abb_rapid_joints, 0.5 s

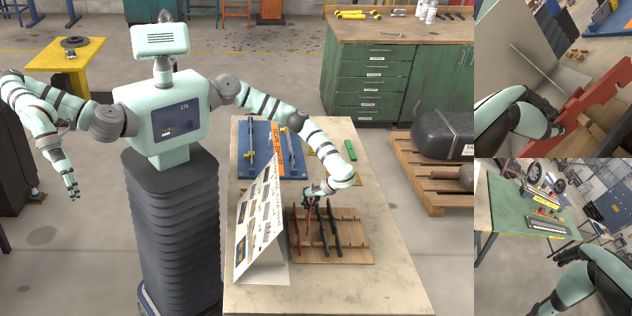R joints 73 147 -63 134 135 -62 26, 258 -429 435, 0 0 -100, 100 0 0, 81, tips 13 -10 103, 18 89 104, 3 90 105. L joints 51 52 -58 56 148 -122 -82, 429 354 94, -5 4 -100, 70 72 -1, 1, tips 12 -32 105, 17 -44 105, 2 -46 105. Torso joints 399. Base. Camera 1257 -578 1151, -67 48 -57, 58 82 0
T_ROB_R: MoveAbsJ [73.0,146.9,-63.1,133.8,135.4,-61.8,25.9], vmax, fine, tool0;
T_ROB_R: g_MoveTo 80.6;
T_ROB_R: Set_thumb [12.7,-10.4,103.3];
T_ROB_R: Set_index [17.8,89.1,104.3];
T_ROB_R: Set_middle [3.4,89.7,105.3];
T_ROB_L: MoveAbsJ [50.9,52.4,-57.7,55.8,148.1,-121.9,-82.4], vmax, fine, tool0;
T_ROB_L: g_MoveTo 0.5;
T_ROB_L: Set_thumb [12.3,-31.7,105.2];
T_ROB_L: Set_index [17.2,-44.0,104.7];
T_ROB_L: Set_middle [2.3,-45.6,104.7];
Set_torso [398.8];
Set_base [0.0,0.0,0.0];

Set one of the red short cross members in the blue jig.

T_ROB_R: MoveAbsJ [73.1,147.0,-63.2,133.9,135.4,-61.8,25.8], vmax, fine, tool0;
T_ROB_R: Set_thumb [12.7,-10.2,103.3];
T_ROB_R: Set_index [17.8,89.0,104.3];
T_ROB_R: Set_middle [3.4,89.6,105.3];
T_ROB_L: MoveAbsJ [51.5,61.9,-57.8,68.3,154.5,-126.5,-78.4], vmax, fine, tool0;
T_ROB_L: g_MoveTo 0.0;
T_ROB_L: Set_thumb [15.3,-57.6,93.5];
T_ROB_L: Set_index [16.2,-25.9,95.2];
T_ROB_L: Set_middle [3.3,-39.1,101.3];
Set_base [0.2,-0.1,0.0];
